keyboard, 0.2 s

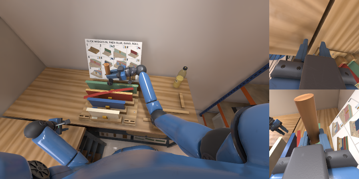R -178 501 489, -98 18 1, 0 -1 100, 30. L -465 688 197, -5 94 34, -14 -34 93, 36. Base. Camera 739, 0 81 59, 100 0 0

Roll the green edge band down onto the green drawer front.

R> d44 s6 x30
